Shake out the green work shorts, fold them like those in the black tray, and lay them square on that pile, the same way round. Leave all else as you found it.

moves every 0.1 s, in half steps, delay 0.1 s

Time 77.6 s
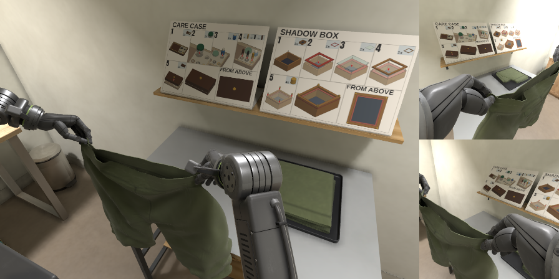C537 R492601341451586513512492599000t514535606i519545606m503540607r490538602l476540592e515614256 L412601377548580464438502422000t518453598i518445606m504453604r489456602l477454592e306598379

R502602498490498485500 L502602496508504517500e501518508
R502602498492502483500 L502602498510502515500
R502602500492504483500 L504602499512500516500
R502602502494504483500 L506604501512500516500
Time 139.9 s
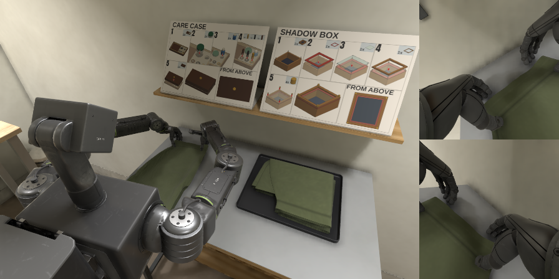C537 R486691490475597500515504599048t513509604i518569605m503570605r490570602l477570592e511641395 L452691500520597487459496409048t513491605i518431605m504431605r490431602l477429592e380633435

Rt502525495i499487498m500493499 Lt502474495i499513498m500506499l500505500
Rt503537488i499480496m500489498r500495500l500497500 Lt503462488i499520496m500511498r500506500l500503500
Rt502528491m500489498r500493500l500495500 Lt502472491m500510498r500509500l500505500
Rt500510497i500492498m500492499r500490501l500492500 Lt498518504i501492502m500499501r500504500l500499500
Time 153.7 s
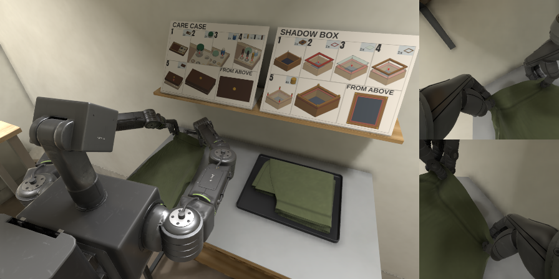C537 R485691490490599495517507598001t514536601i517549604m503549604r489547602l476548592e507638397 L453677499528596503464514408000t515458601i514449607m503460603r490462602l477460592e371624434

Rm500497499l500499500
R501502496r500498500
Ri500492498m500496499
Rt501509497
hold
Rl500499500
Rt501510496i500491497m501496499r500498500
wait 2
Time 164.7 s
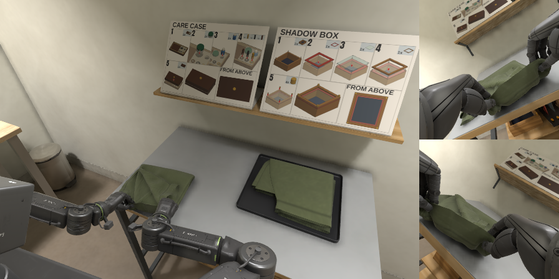C537 R453685385491590543522460589000t514537602i517547605m503546604r489542602l477543592e523653317 L420685391535589530473540413000t515458602i514449607m504461604r490462602l477461592e325642370

L497512494
hold
R500500498
hold
hold
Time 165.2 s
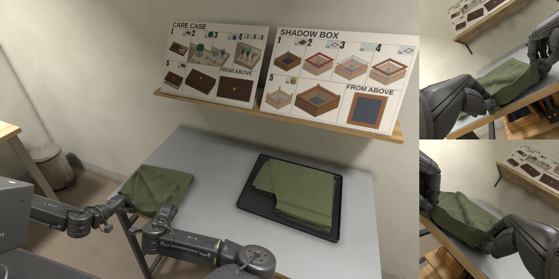C537 R453686384491590543522460589000t514537602i517547605m503546604r489542602l477543592e523654316 L420687391535589529473539412000t515458602i514449607m504461604r490462602l477461592e324643370

hold
hold
R500500502
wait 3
Rm501496499
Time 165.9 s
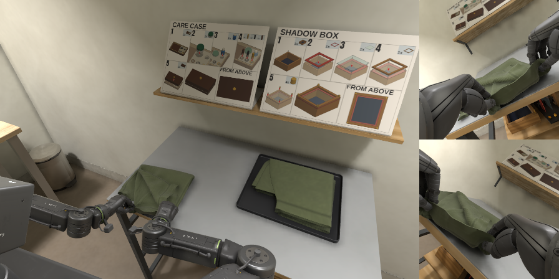C537 R453687384491590543522460589000t514537602i517547605m504546605r489542602l477543592e523654317 L420687391535589529473540412000t515458602i514449607m504461604r490462602l477461592e324643370

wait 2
R499498496t500510496m500497499l500501500 L499498494t500488494i503521493m500501499r500499500l500499500
R499498494498500500500t500503499i500496498m500500499r500504500l499504500 L499498492498502502500t499496498i503516495m500498500r500496500l500496500
R499498492t499494501i500502500m500504500r500508500l500507500 L499498492t498510502i504504498m500490502r500489500l500490500
R499496490496500499500t499492502i500503500 L499498492i503505498m500493502r500493500l500494500
R499496490t499487502i500506500m500507501r500508500l501507500e504490502 L497496492498500502500t495515502i501499497m500489501r500490500l500491500
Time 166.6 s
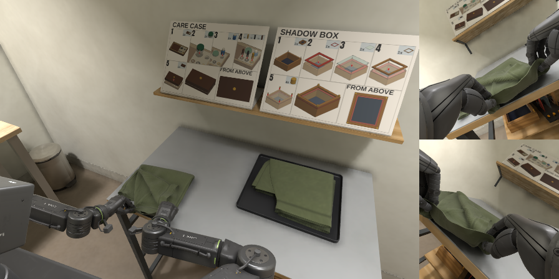C537 R453687384491590542522461589002t513534603i518548605m503548604r489547602l477548592e523654317 L420687390535589528472538412000t516462603i517451607m503456604r490456602l477455592e324642370

R499496492496500501500t499493501i500504500m500504501r500504500l500505500 L497498492496500501500t496509501i500500498m500495500r500497500l500496500
R499498492t500493500i500506500m500506500r500506500l500507500 L497496492t498509500i500493499m500493500r500493500l499492500
R497498490496498501500t500498500i500502500m500502500r500503500l499504500 L497498492t500502500i500496501m500497500r500497500l500496500
R497498490t500495500i500505500m500506500r500506500l500506500 L497496492498502502500t501506500i500492501m500493500r500492500l500492500
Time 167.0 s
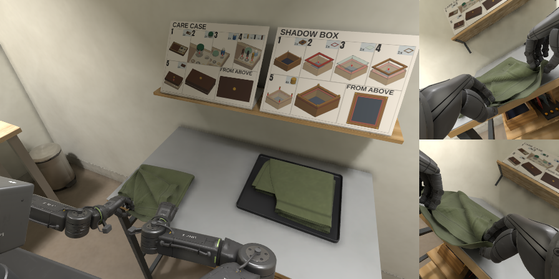C537 R453686382490591540522463590018t513524604i518554605m503554605r489554602l477556592e524652317 L419687388534590526472537411014t512475604i518449604m503448605r490449602l476447592e324642370

R499498490496498499500t500498500i500502500m500503500r500503500l500503500 L499498492t501502500i500497501m500497500r500496500l501496500
R499498492t500494500i500506500m500506500r500506500l500506500 L499498492496502501500t501507500i500492500m500493500r500492500l501492500
R499498492496500499500t500498500i500502500m500502500r500502500l500502500 L499498490t500502500i500498500m500498500r500498500l500498500
R497498492t500494500i500506500m500506500r500506500l500506500e501488506 L497496490496500501500t500507500i500493500m500494500r500494500l500494500
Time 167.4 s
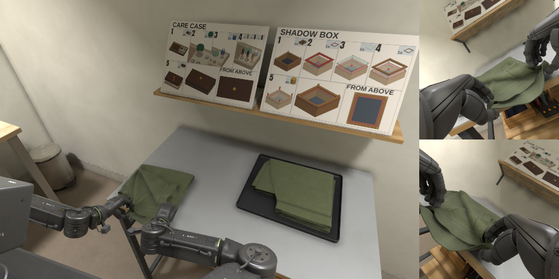C537 R453686381490592538521465591027t512520604i518559605m503559605r489560602l477561592e524652317 L419686387534591525470535411025t513479604i518442605m503442605r490441602l477439592e323641369

R497498492498500502500e503478508 Li500495500m500495500r500495500l500495500
R499498494 L499498494498500502500t500505500
hold
hold
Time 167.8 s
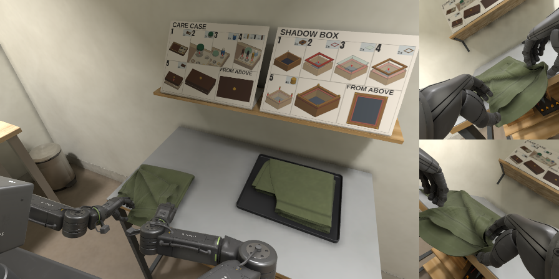C537 R452686380489592537521466592036t512515604i518564605m503564605r489565602l477566592e524649318 L418686386533592523470533411036t512485604i518436605m503437605r490436602l477434592e323641369

hold
hold
hold
hold
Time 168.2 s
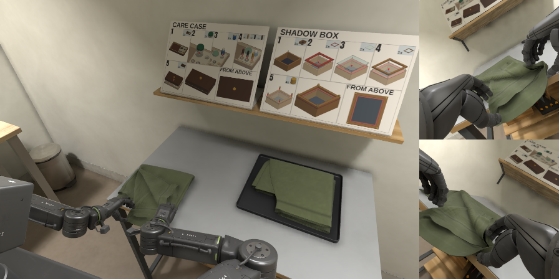C537 R452686380489592537521466592036t512515604i518564605m503564605r489565602l477566592e524649318 L418686386533592523470533410037t512485604i518436605m503436605r490436602l477434592e323641369

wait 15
R499484492494496499500t500498500i500501500m500501500r500501500l500501500 L498484498494504503500t500501500i500499500m500498500r500499500l500499500
R496468487490492501500t500497500i500503500m500503500r500502500l500502500 L496470498489510507500t500502500i500498500m500497500r500497500l500497500
R496456485486488502500l500502500 L494458499483514508500i500498500
R496454485484486502500t500498500r500502500l500502500e516446504 L492454501481516510500t500502500i500498500m500498500
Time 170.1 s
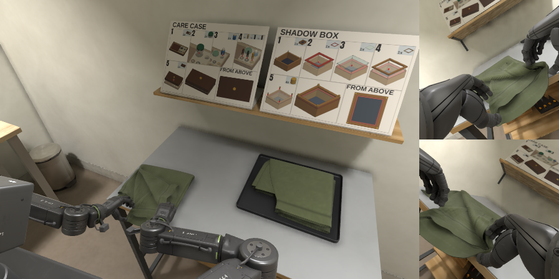C537 R452683379488594533519469593040t512513604i518566605m503566605r489566602l477567592e525646318 L418684386531593518467529410040t512486604i518435605m503434605r490434602l477432592e322637369

R499458490484486502500t500498500i500502500m500501500l500502500e516438504 L492456503481516510500t500502500i500498500r500498500l500498500e481446494
R503460492486484500500i500501500m500501500e518436498 L489458505481516510500t500502500i500498500m500499500
R511464495492478499500e525450481 L487460510485512506500m500499500
R517468496500472498500e529464465 L482462516491510505500t500502500i500499500m500499500r500499500
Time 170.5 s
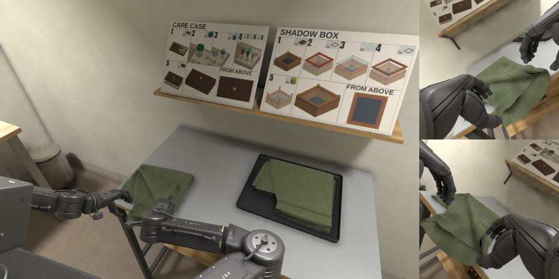C537 R452676377485596524511478597044t512511604i518567605m503567605r489567602l477569592e528637318 L416677387527596505457517411044t512489604i518433605m503433605r490432602l477430592e318629368

R528470502506468499500e537468448 L474464527495508505500
R538472505508464497500 L469464538497508506500i500499500m500499500r500499500l500499500
R549474510510462497500 L463466552497508506500
R557474513510460497500 L458466561497508506500i500499500m500499500r500499500
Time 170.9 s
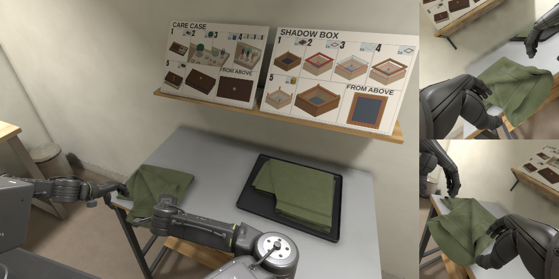C537 R456672378482596523493475597044t512511604i518567605m503568605r489567602l477570592e534631308 L412671391524597501453513413046t512490604i518432605m503432605r490431602l477429592e314625364

R560478518512458498500 L455468569497508506500
R561480524512458498500 L452472575497508506500t500501500i500499500m500499500r500499500l500499500
R555484529513456496500 L454476577497508506500
R548488534512456498500 L458480573497508506500
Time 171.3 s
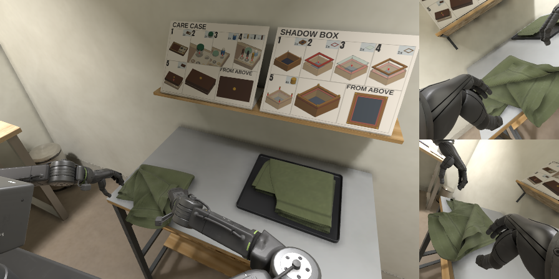C537 R466669381478595524469470590044t512511604i518567605m503568605r489567602l477570592e539627298 L405666403521598498448509415047t512490604i518431605m503431605r490430602l477428592e311623361

R536494537514456502500 L463484568499508506500
R529498540517458506500 L466488562499508504500
R525502543519462510500 L470488559501506504500
R522506545519464510500 L473490557502506502500
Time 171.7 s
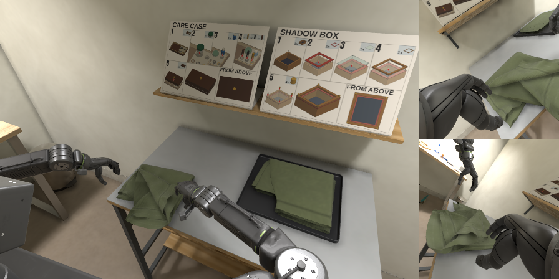C537 R472668387471592525448463577044t512511604i518567605m503568605r489567602l477570592e538624298 L398664414518598495444506418048t512491604i518431605m503430605r490430602l477428592e311622361

R519510543519464512500 L477492554502504502500e513492512
R515514542519464512500t500501500 L477494552502504502500
R511516540517464512500e475572537 L480494548502504502500
R509518539517468510500 L482494544502504502500
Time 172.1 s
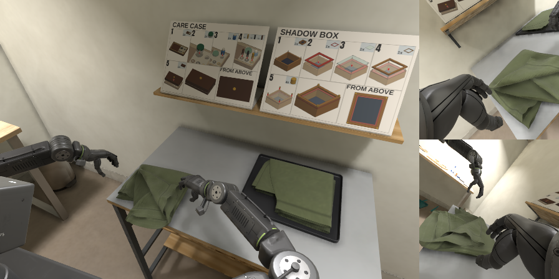C537 R475670395460588527437453561044t512511604i518567605m503568605r489567602l477570592e536637303 L395663424517598495441506419048t512491604i518431605m503430605r490430602l477428592e313621363

R505518539515470510500 L485494540502504502500
R503520539515472508500t500501500l500499500 L485496538502504502500
R503520539513474508500t501500500i500499500m500499500 L487496537502504502500
R501522538513476508500e451546556 L490496533500504502500
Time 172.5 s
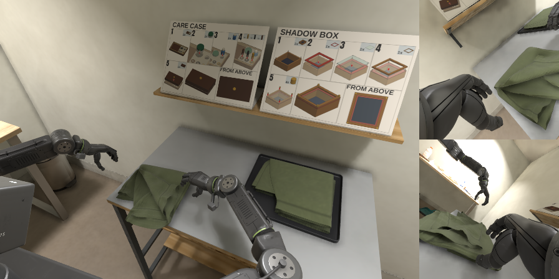C537 R476673402451583526430445545043t512512604i518567605m503568605r489567602l477569592e530645311 L392662431515599495439506421048t512491604i518431605m503430605r490430602l477428592e315621365

R499524538511476507500e444542559 L490496531
R498522534509478505500 L492498529500502502500
R497516524508484503500 L494498519
hold
